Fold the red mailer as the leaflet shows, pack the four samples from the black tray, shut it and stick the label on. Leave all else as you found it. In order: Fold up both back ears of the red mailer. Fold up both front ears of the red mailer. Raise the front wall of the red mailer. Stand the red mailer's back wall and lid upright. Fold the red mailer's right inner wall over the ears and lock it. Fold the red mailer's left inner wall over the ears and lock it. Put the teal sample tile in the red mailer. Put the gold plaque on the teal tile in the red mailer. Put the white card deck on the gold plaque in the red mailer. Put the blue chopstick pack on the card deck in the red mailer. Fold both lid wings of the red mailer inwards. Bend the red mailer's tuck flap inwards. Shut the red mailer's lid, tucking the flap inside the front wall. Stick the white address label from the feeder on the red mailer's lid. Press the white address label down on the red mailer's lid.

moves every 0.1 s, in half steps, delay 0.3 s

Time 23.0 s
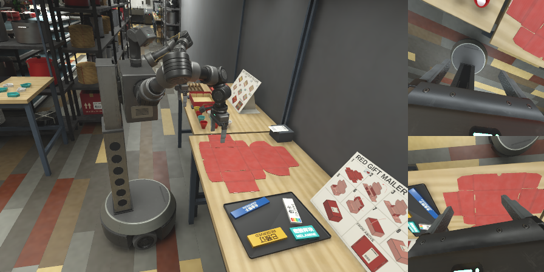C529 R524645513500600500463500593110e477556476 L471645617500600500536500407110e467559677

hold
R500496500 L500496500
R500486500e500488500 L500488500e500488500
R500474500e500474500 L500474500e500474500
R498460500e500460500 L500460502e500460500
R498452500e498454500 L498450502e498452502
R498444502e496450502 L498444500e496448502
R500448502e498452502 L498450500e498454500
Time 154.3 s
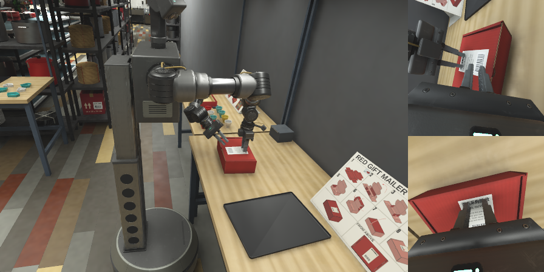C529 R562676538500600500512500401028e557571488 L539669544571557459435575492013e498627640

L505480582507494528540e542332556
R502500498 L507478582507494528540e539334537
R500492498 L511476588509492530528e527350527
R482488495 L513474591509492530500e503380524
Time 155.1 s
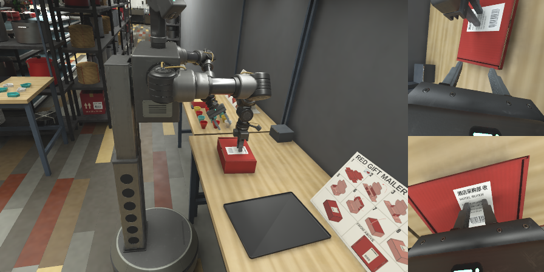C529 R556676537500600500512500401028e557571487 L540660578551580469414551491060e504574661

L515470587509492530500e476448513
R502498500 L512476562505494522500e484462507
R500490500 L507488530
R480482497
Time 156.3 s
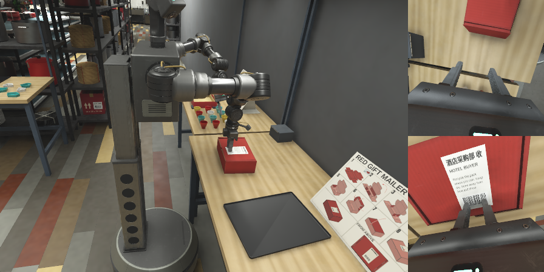C529 R544677535500600500512500401028e557573487 L543651602528593477404526488060e497559666

R500476498500500500532
R502442496
R502408490
R505396470504510502500e512418450
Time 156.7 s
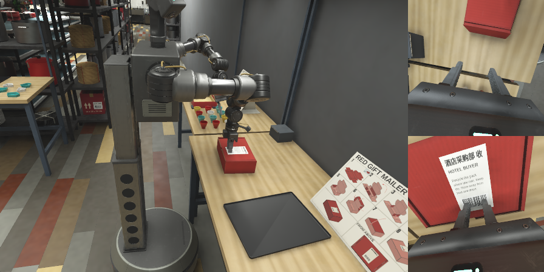C529 R544677536501600500512500401028e557572487 L543651602528593477404526488060e497559666

R512404442508524504500
R521428415510534504500
R530448397512538506500
R530460391512538506500
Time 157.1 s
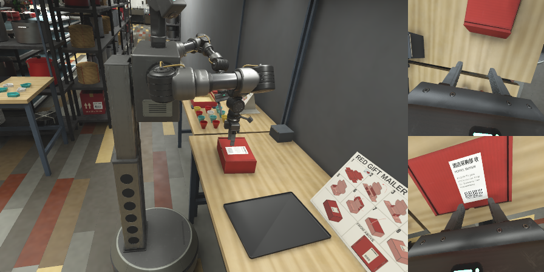C529 R545660532500600502508502400060e559558477 L543651602528593477404526488060e497559666

R530462389512538506500e489478350
R528462393510536504500
R528464395510536504500
R519474425508526504500
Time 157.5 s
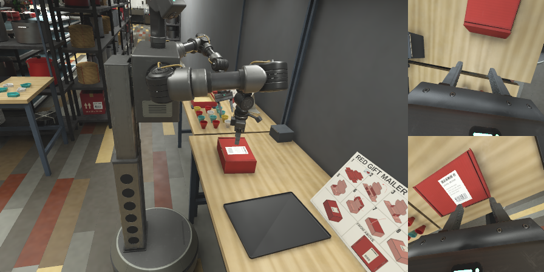C529 R550649511498599511482510402060e560552446 L544651602528593477404526488060e497559666

R509488462
hold
hold
hold
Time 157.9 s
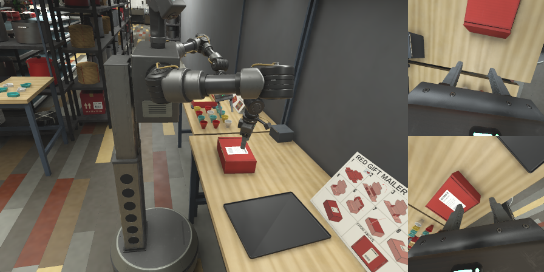C529 R555643493499598518461516409060e555550425 L543651602528593477404526488060e497559666

hold
hold
R500500496
R502500498 L500498498
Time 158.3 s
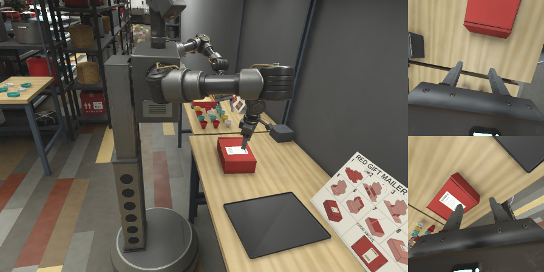C529 R555642493498599517461515409060e555550425 L544651602528593477404526488060e497559666

L500500500
hold
hold
hold
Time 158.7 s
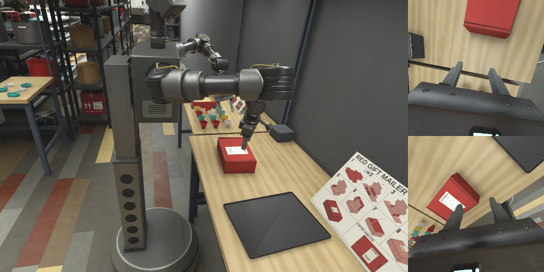C529 R555642493499599517461515409060e555550425 L544651602528593477404526488060e497559666

hold
hold
hold
hold
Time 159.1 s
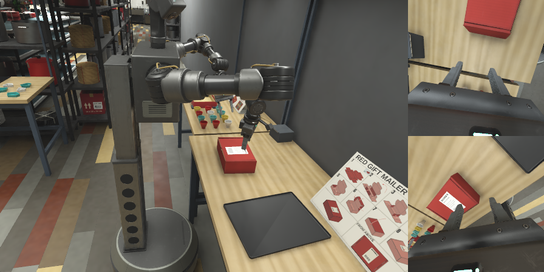C529 R555642493499599517461515409060e555550425 L544651602528593477404526488060e497559666

hold
hold
hold
hold
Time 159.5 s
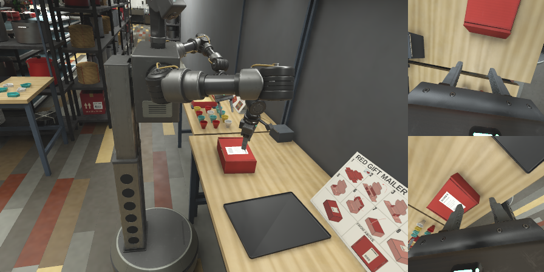C529 R555642493499599517461515409060e555550425 L544651602528593477404526488060e497559666

hold
hold
hold
hold
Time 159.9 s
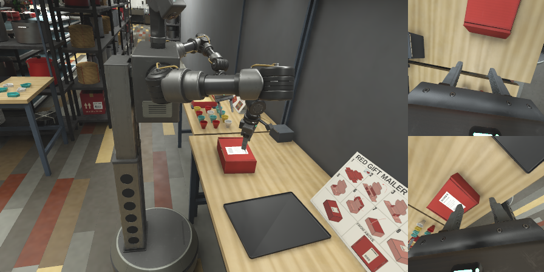C529 R555642493499599517461515409060e555550425 L544651602528593477404526488060e497559666

done
